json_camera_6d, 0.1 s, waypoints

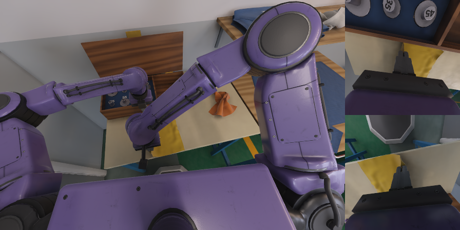R -99 145 520, -4 51 86, -97 17 -14, 3. L -144 -27 606, -4 50 86, 98 -17 14, 2. Base. Head -6 60. Camera 608, 0 -50 -87
{"right": {"position": [-0.099, 0.145, 0.520], "rotation": [0.220, 0.846, -0.486, -0.975, 0.171, -0.142], "gripper": 0.003}, "left": {"position": [-0.144, -0.027, 0.606], "rotation": [-0.216, -0.848, 0.484, 0.976, -0.169, 0.139], "gripper": 0.002}, "base": [0.000, 0.000, 0.000], "head": [-0.098, 1.050]}

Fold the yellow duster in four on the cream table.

{"right": {"position": [-0.064, 0.141, 0.528], "rotation": [0.220, 0.846, -0.485, -0.972, 0.149, -0.181], "gripper": 0.005}, "left": {"position": [-0.106, -0.030, 0.616], "rotation": [-0.216, -0.848, 0.484, 0.969, -0.125, 0.214], "gripper": 0.005}, "base": [0.000, 0.000, -0.001], "head": [-0.111, 1.047]}
